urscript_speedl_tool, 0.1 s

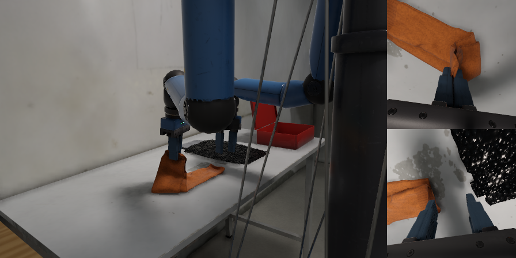R 100 316 1049, -11 99 -8, 80 14 59, 49. L -71 281 894, -9 99 7, -48 2 -87, 6. Base. Camera 384, -1 22 98, 100 5 0

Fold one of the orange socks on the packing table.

speedl(in_tool([0.000, 0.000, 0.000, 0.00, 0.00, 0.00]), a=5) # right
rq_move(121) # right
speedl(in_tool([0.030, -0.159, 0.106, 0.03, 0.18, 0.51]), a=5) # left
rq_move(255) # left
set_base([0.000, 0.000, 0.00])
